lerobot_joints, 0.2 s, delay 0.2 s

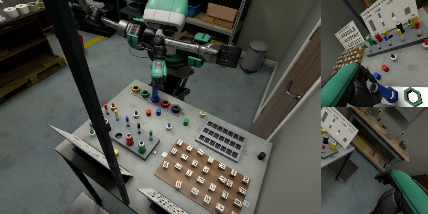R joints 160 78 -93 98 96 -103 21, 443 -399 1166, 0 0 -100, 100 0 0, 96, tips 15 -12 123, 21 106 124, 4 106 125, -13 107 122, -28 104 102. L joints 139 38 -93 131 87 -101 112, 416 75 977, 1 1 -100, -92 -39 -1, 10, tips 15 -30 124, 16 -66 125, 6 -45 63, -10 -42 56, -22 -41 51. Torso joints 138. Base. Camera 1084 399 1639, -61 -26 -75, -43 90 3
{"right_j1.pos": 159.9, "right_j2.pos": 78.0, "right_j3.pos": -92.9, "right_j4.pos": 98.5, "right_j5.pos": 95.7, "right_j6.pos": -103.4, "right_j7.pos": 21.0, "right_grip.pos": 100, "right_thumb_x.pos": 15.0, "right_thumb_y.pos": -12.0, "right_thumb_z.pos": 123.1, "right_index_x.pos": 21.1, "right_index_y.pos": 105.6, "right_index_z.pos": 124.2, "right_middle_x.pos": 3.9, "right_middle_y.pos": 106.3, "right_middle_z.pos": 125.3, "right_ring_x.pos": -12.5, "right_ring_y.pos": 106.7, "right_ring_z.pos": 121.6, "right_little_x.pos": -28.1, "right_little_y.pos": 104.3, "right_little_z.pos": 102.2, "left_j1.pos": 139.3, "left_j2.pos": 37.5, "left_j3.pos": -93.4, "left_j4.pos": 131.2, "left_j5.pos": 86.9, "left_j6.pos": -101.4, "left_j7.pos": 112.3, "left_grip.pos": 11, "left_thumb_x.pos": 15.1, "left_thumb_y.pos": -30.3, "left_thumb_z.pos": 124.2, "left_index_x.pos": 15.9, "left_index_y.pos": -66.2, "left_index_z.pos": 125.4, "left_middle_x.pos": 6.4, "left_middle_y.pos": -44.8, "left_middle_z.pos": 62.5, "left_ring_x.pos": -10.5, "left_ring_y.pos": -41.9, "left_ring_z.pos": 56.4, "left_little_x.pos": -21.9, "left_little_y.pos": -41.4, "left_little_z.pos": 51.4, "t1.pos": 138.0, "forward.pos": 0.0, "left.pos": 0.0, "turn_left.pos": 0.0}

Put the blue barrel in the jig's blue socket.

{"right_j1.pos": 159.9, "right_j2.pos": 78.0, "right_j3.pos": -92.9, "right_j4.pos": 98.5, "right_j5.pos": 95.7, "right_j6.pos": -103.4, "right_j7.pos": 21.0, "right_grip.pos": 100, "right_thumb_x.pos": 14.9, "right_thumb_y.pos": -12.0, "right_thumb_z.pos": 123.1, "right_index_x.pos": 21.1, "right_index_y.pos": 105.6, "right_index_z.pos": 124.2, "right_middle_x.pos": 3.9, "right_middle_y.pos": 106.3, "right_middle_z.pos": 125.3, "right_ring_x.pos": -12.6, "right_ring_y.pos": 106.7, "right_ring_z.pos": 121.6, "right_little_x.pos": -28.2, "right_little_y.pos": 104.3, "right_little_z.pos": 102.2, "left_j1.pos": 139.0, "left_j2.pos": 36.8, "left_j3.pos": -94.0, "left_j4.pos": 131.6, "left_j5.pos": 86.2, "left_j6.pos": -101.8, "left_j7.pos": 113.6, "left_grip.pos": 0, "left_thumb_x.pos": 18.1, "left_thumb_y.pos": -42.3, "left_thumb_z.pos": 121.2, "left_index_x.pos": 17.2, "left_index_y.pos": -54.4, "left_index_z.pos": 122.2, "left_middle_x.pos": 6.4, "left_middle_y.pos": -44.9, "left_middle_z.pos": 62.5, "left_ring_x.pos": -10.7, "left_ring_y.pos": -42.1, "left_ring_z.pos": 56.1, "left_little_x.pos": -21.4, "left_little_y.pos": -41.1, "left_little_z.pos": 52.0, "t1.pos": 138.0, "forward.pos": 0.0, "left.pos": 0.2, "turn_left.pos": 0.0}
